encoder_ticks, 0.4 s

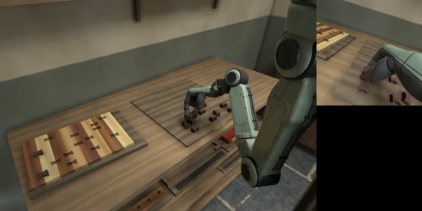R joints 40 -5 140 34 -101 -3, 441 -103 94, 12 35 -93, 97 -23 4, 0, tips 19 43 149, 21 71 150, 8 53 81, -13 50 72. Torso joints 576. Base. Camera 38 557 649, 56 -61 -56, -74 -67 0
2499,1992,3639,2432,894,2017,0,19,43,149,21,71,150,8,53,81,-13,50,72,576,0,0,2048

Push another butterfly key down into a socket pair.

2288,2007,3619,2303,975,2156,0,21,50,147,22,66,149,8,54,79,-13,51,69,576,0,0,2048
